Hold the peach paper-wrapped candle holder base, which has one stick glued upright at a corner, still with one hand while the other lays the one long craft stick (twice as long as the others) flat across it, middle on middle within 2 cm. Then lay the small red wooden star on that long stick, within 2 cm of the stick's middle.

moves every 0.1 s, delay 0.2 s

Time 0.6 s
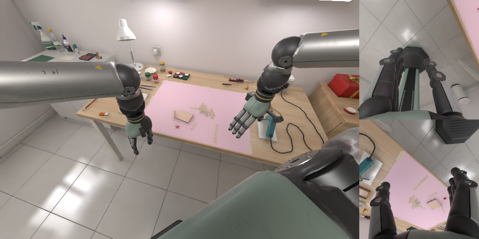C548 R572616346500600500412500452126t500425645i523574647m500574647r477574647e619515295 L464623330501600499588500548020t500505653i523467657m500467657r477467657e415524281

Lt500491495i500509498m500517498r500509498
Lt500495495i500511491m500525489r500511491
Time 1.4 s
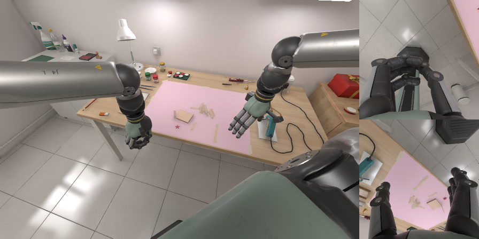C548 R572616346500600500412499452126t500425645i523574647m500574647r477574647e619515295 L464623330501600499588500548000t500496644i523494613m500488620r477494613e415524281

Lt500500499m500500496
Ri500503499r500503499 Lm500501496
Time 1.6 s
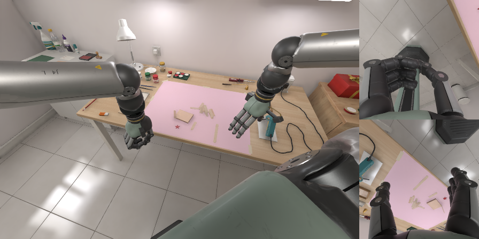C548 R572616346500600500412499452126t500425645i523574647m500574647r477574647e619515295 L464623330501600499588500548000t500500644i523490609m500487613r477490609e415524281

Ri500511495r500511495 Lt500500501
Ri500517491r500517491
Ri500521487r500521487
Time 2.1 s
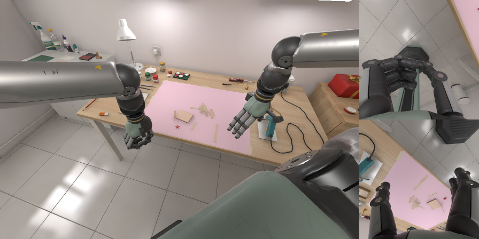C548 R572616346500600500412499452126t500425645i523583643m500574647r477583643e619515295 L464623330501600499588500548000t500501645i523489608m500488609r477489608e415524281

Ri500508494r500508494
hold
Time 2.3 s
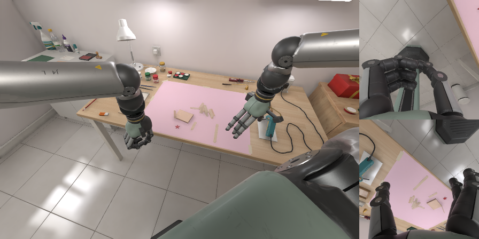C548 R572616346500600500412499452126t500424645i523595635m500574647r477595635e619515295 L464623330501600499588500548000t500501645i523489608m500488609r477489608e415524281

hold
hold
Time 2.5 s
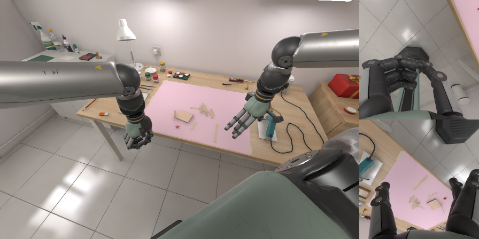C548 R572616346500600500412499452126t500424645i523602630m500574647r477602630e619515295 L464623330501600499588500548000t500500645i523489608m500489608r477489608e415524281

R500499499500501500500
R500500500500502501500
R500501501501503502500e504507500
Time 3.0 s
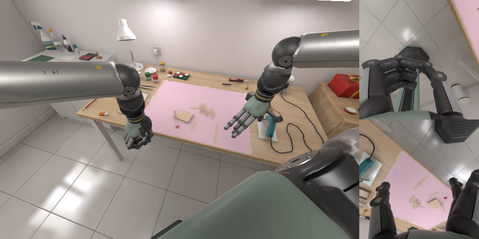C548 R572616346499600500411499454126t500424645i523603629m500574647r477603629e619515295 L464623330501600499588500548000t500500645i523489608m500489608r477489608e415524281

R501503502500506503500e507514499
R500503503500507504500e507516499
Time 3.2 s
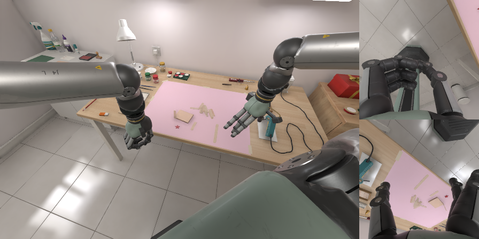C548 R572617347497600500410497457126t500424645i523603629m500574647r477603629e620517295 L464624330501600499588500548000t500500645i523489608m500489608r477489608e415524281

R500504504500508505500e507517499
R499506504500508505500e507519500
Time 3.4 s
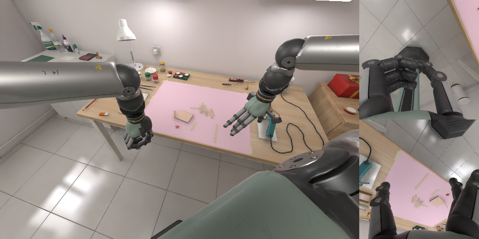C548 R572617348494600500408495461126t500424645i523603629m500574647r477603629e621519294 L464623330501600499588500548000t500500645i523489608m500489608r477489608e415524281

R497507504500508505500e507520501
R496508505499509506500e506523503
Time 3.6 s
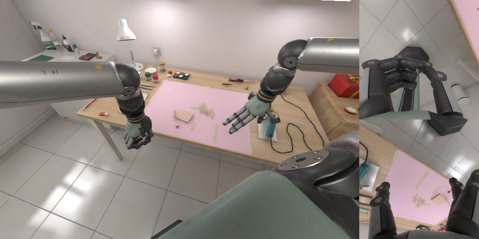C548 R572619349490600501406491467126t500424645i523603629m500574647r477603629e623523293 L464623330501600499588500548000t500500645i523489608m500489608r477489608e415524281

R494508506499509506500e505524504
R492509507499509506500e503525506
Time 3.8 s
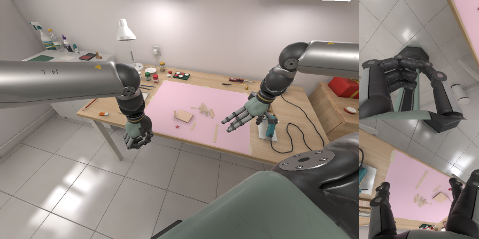C548 R572620351486599501405487473126t500424645i523603629m500574647r477603629e625527293 L464623330501600499588500548000t500500645i523489608m500489608r477489608e415524281

R489510507498508506500e502525508
R487510508498508506500e500526510
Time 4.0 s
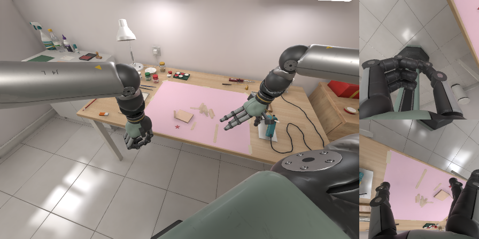C548 R570622352481598501404482480126t500424645i523603629m500574647r477603629e626532294 L464623330501600499588500548000t500500645i523489608m500489608r477489608e414524281

R485509509498508506500e499527511
R482508510498507506500e495524514
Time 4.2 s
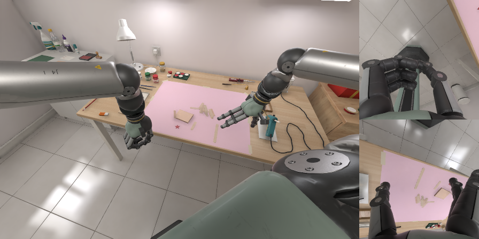C548 R567625354477597500404477486126t500424645i523603629m500574647r477603629e627537295 L464623330501600499588500548000t500500645i523489608m500489608r477489608e414524281

R480508511497506505500e493522518
R479507512497505504500e491520520
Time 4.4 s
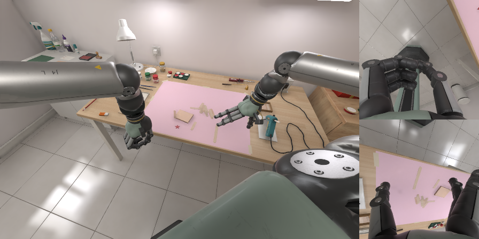C548 R564627357473596500404473492126t500424645i523603629m500574647r477603629e627543297 L464624330501600499588500548000t500500645i523489608m500489608r477489608e414524281

R477504513498505503500e489516520
R477503512498505503500
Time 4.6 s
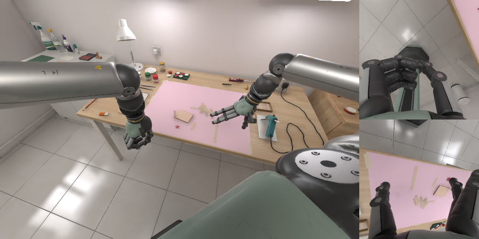C548 R559629359469595499405469497126t500424645i523603629m500574647r477603629e625547300 L464623330501600499588500548000t500500645i523489608m500489608r477489608e414524281

R477500514498504502500
R477498515498503501500e484508523 Le502502501
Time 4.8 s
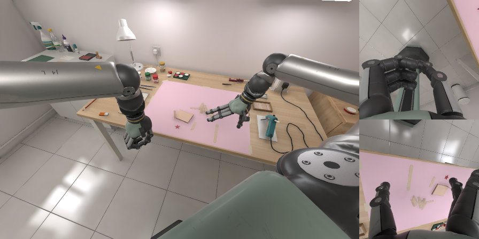C548 R554630362467594498406467501126t500424645i523603629m500574647r477603629e623551304 L464623329501600499588500548000t500500645i523489608m500489608r477489608e415524280

R478496516499503500500e483502523
R478493519500504498500e481498525
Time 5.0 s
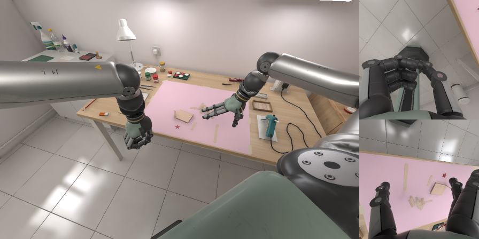C548 R549630366465594497406466505126t500424645i523603629m500574647r477603629e619554310 L464623329501600499588500548000t500500645i523489608m500489608r477489608e415524280

R481492518500503497500e480496523
R485492515500503497500e482493519
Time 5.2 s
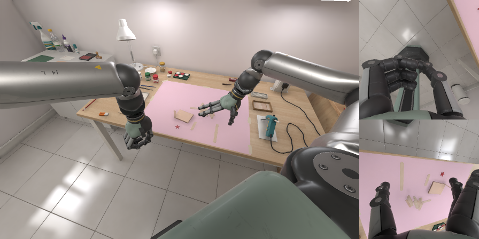C548 R545630370466594497406466507126t500424645i523603629m500574647r477603629e617554313 L464623329501600499588500548000t500500645i523489608m500489608r477489608e414524281

R490491514500503496500e483488517
R495492512500503494500e484485516
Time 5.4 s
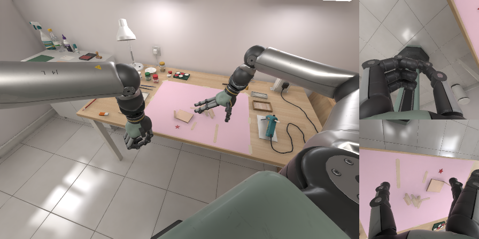C548 R542628373468595498406468509126t500424645i523603629m500574647r477603629e613553318 L464623329501600499588500548000t500500645i523489608m500489608r477489608e415524280

R500492510500503494500e485487513
R505493509500503493500e486485511
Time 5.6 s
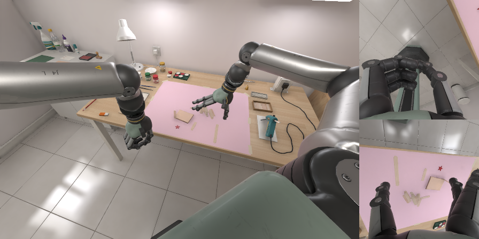C548 R540627377471596498405472512126t500424645i523603629m500574647r477603629e610551322 L464624329501600499588500548000t500500645i523489608m500489608r477489608e415524280

R509495508500503492500e486483510
R512495506500504492500e489484507
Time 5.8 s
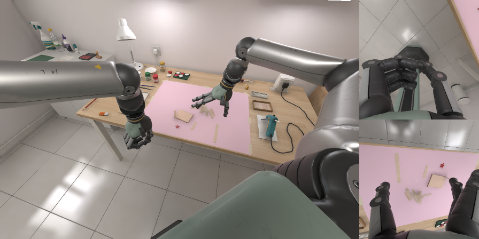C548 R541625379476597499404476514126t500424645i523603629m500574647r477603629e607548324 L464623329501600499588500548000t500500645i523489608m500489608r477489608e415524280

R514494505499504493500e490486506
R516494505499504493500e491486505
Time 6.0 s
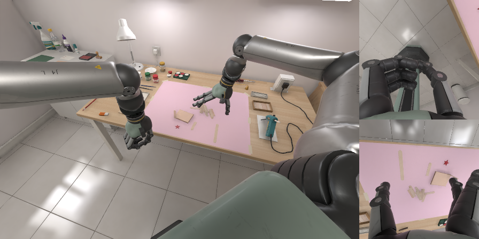C548 R543624381482598499403482516126t500424645i523603629m500574647r477603629e604544326 L464623329501600499588500548000t500500645i523489608m500489608r477489608e415524280

R517494504500504493500e493487503
R516493504500504494500e494488502
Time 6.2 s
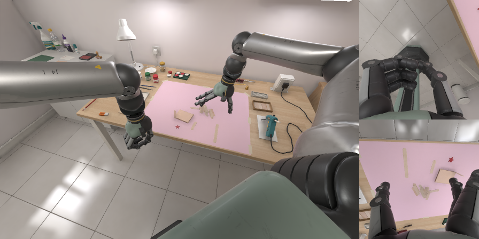C548 R547623383487599499403487520126t500424645i523603629m500574647r477603629e603541327 L464623329501600499588500548000t500500645i523489608m500489608r477489608e415524280

R515493503500504494500e493487502
R513493502501503495500e494489502
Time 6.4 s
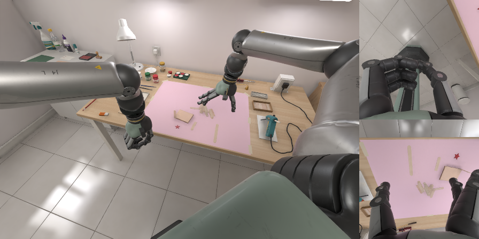C548 R552622384492600499403493523126t500424645i523603629m500574647r477603629e601537327 L464623329501600499588500548000t500500645i523489608m500489608r477489608e415524280

R511493502501503496500e496492501
R510495501500503497500e495493502
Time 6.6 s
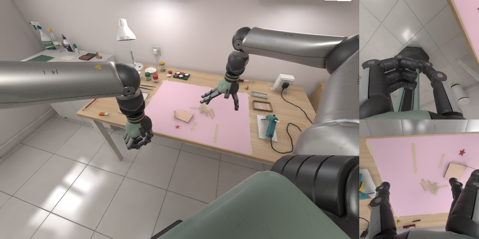C548 R554621385496600499403496525126t500424645i523603629m500574647r477603629e601535327 L464623329501600499588500548000t500500645i523489608m500489608r477489608e415524280

R507496501500502498500e495494502
R504497500
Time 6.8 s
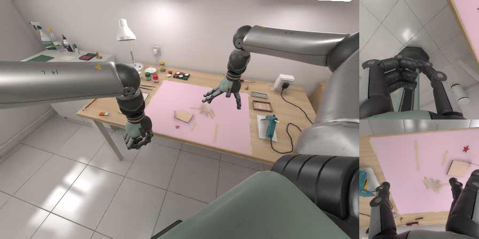C548 R557620386498600500404498528126t500424645i523603629m500574647r477603629e600534327 L464623329501600499588500548000t500500645i523489608m500489608r477489608e415524280

R501497499500500499500
hold
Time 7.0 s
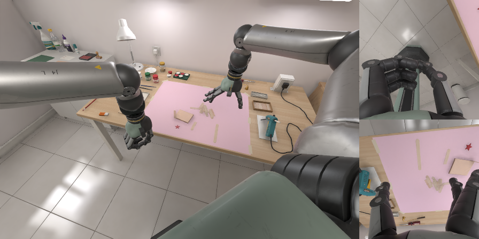C548 R558619386499600500404499529126t500424645i523603629m500574647r477603629e600532327 L464623329501600499588500548000t500500645i523489608m500489608r477489608e415524280

hold
hold
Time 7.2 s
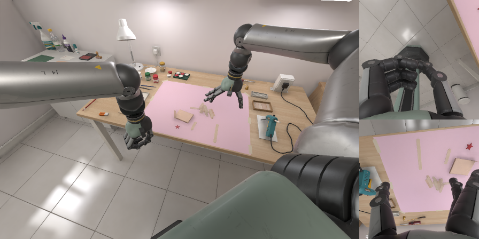C548 R558619386500600500404500529126t500424645i523603629m500574647r477603629e600532327 L464623329501600499588500548000t500500645i523489608m500489608r477489608e415524280

hold
R500499498
R500498497
hold
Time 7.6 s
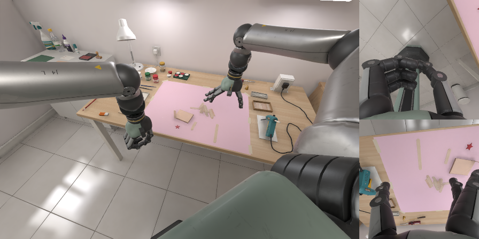C548 R558619386500600500404500529126t500424645i523603629m500574647r477603629e600532327 L464623329501600499588500548000t500500645i523489608m500489608r477489608e415524280

R499498498
hold
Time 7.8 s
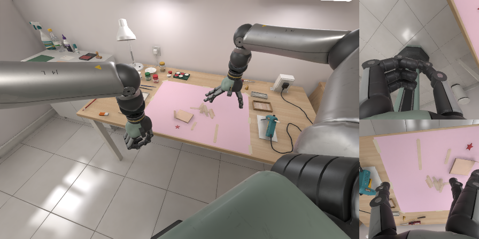C548 R558619386500600500404500529126t500424645i523603629m500574647r477603629e600532327 L464623329501600499588500548000t500500645i523489608m500489608r477489608e415524280

hold
Rt500502500m500498500 L508499506502494497500
Rt500505500m500495500 L518499514504487494500
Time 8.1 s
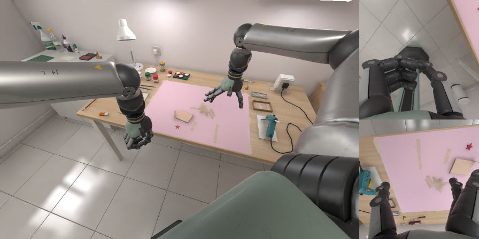C548 R558619386500600500404500529126t500424645i523603629m500574647r477603629e600532327 L464623329501600499588500548000t500500645i523489608m500489608r477489608e415524280

Rt500509500m500492500 L528500521506481491500
Rt500510500m500490500 L534500526507476489500
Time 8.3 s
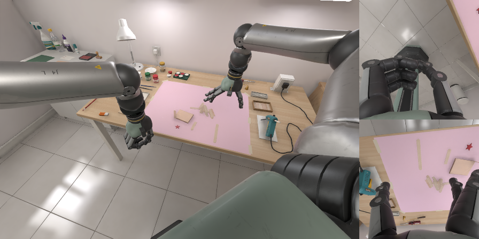C548 R558619386500600500404500529126t500426645i523603629m500572647r477603629e600532327 L467623332504600501585496553000t500500645i523489608m500489608r477489608e415526281

Rt500510500m500489500 L537500529506472486500
Rt500508500m500489500 L537499530506471484500
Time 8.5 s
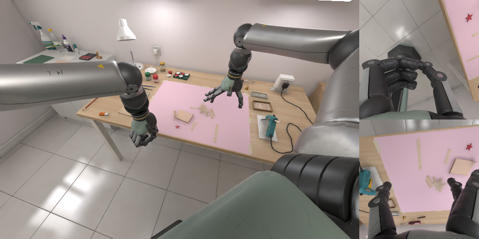C548 R558619386500600500404500529121t500429645i523603629m500568647r477603629e600532327 L472623335508600505578490562000t500500645i523489608m500489608r477489608e415528282

Rt500507499m500489499 L535498530505471484500
Rt500506499m500489499 L532497529503470483500
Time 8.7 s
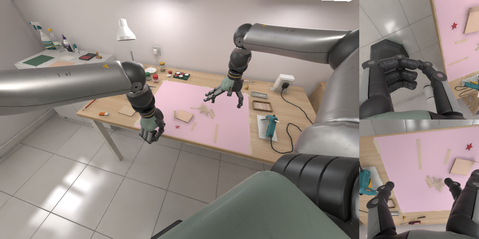C548 R558619386500600500404500529108t500436645i523603629m500562647r477603629e600532327 L480623342517598512561480576000t500500645i523489608m500489608r477489608e417533284

Rt500506500m500489500 L530496528502470482500
Rt500507500m500489496 L527494527501471482500
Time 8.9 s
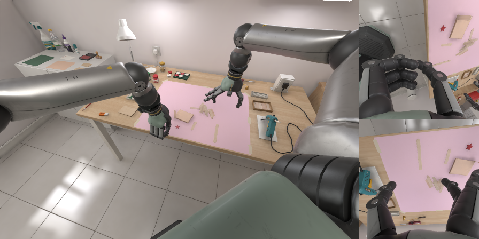C548 R558619386500600500404500529097t500440646i523603629m500555647r477603629e600532327 L489623349525595519540472587000t500500645i523489608m500489608r477489608e418538285

R499499498501500500500t500508500m500489491 L525493527500471481500
Rt500509500m500489487 L521492526499472481500
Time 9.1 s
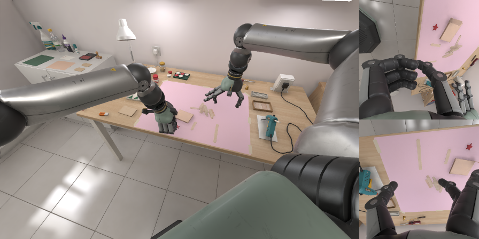C548 R558619386500600500404500529088t500443645i523603629m500548646r477603629e600532327 L495622356532591526516467593000t500500645i523489608m500489608r477489608e419544286

Rt500509498m500490488 L519493526497471480500
Rt500509494m500490492 L516493525497472480500
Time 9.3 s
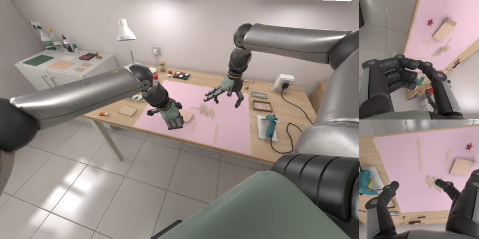C548 R558619386500600500404500529073t500448645i523603629m500538641r477603629e600532327 L502621364539585535484469594000t500500645i523489608m500489608r477489608e421551287

Rt500509491m500490496 L513493524496473480500
Rt500509489m500492499 L510493522496473480500
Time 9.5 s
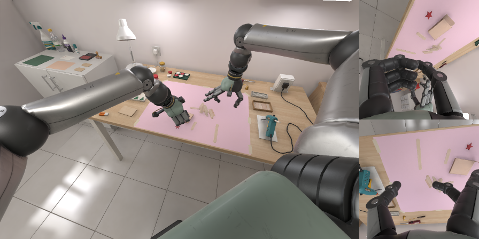C548 R558619386500600500404500529064t500451645i523603629m500533634r477603629e600532327 L506619369542582540466474590000t500500645i523489608m500489608r477489608e422554288

Rt500509488 L508494521495474480500
Rt500510491m500497500 L506495521495474479500
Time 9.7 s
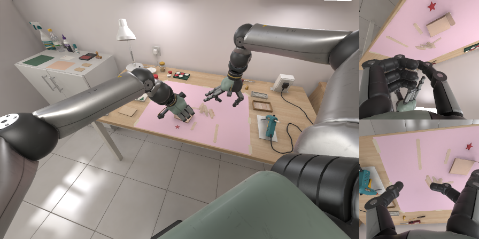C548 R558619386500600500404500529052t500458641i523603629m500528631r477603629e600532327 L509618375545577546445484582000t500500645i523489608m500489608r477489608e424558288

Rt500509495 L503496521494475480500
Rt500507499 L501497519494476481500
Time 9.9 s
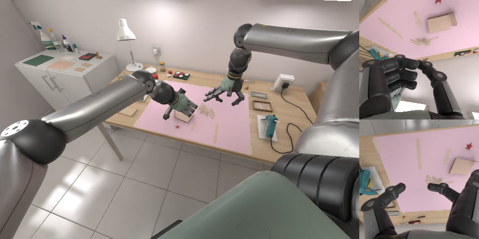C548 R558619386500600500404500529042t500464634i523603629m500524631r477603629e600532327 L511616380546572552428497570000t500500645i523489608m500489608r477489608e425563288

Rt500506501 L499498518494476480500
Rt500500501i500499500m500497499r500499500 L497500517493475479500
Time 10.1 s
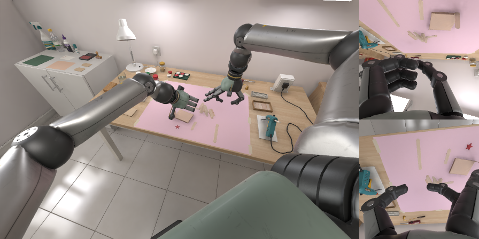C548 R558619386500600500404500529035t500470628i523603629m500522630r477603629e600532327 L512615385547568557417512554000t500500645i523489608m500489608r477489608e427568288

Rt500502499i500498502m500492497r500498502 L495501516493476480500
Rt500502500i500500499m500501500r500500499 L495501514494479482500
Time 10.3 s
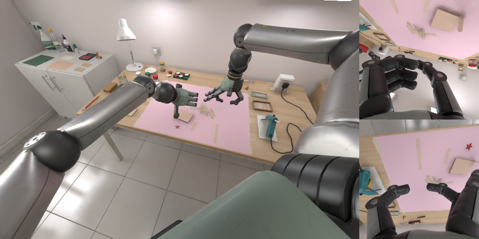C548 R558619386500600500404500529031t500474629i523603629m500522630r477603629e600532327 L511615391545563563411532532000t500500645i523489608m500489608r477489608e430574287

Rt500504499i500500501m500497499r500500501 L495501511496483485500
Rt500502501i500500499m500504502r500500499 L496501507497487488500
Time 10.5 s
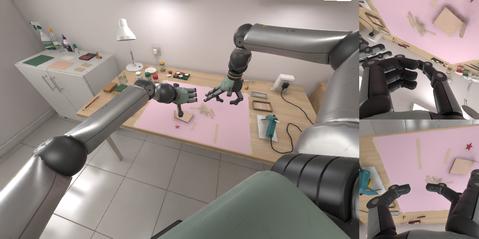C548 R558619386500600500404500529027t500474629i523602630m500518629r477602630e600532327 L510616395543560567412546515000t500500645i523489608m500489608r477489608e432578286

Rt500501500i500502498r500502498 L498500503499494494500
Ri500502498r500502498 L499499499500498498500
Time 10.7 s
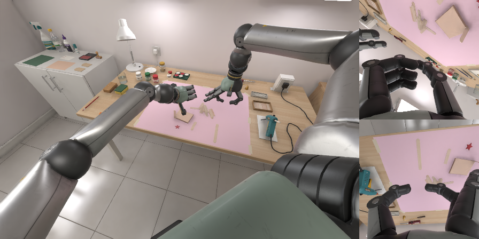C548 R558619386500600500404500529027t500475629i523601631m500519629r477601631e600532327 L509616397542559570416554505000t500500645i523489608m500489608r477489608e433579286

L500498498
hold
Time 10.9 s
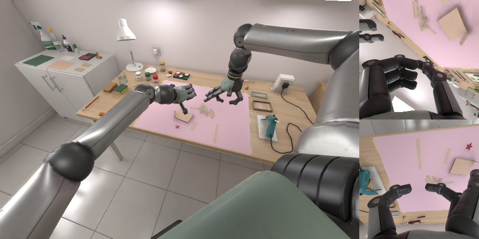C548 R558619386500600500404500529027t500476629i523602629m500521630r477602629e600532327 L509616398541557571419559499000t500500645i523489608m500489608r477489608e434581285

hold
R500502498e496502502 L500501498e502497502
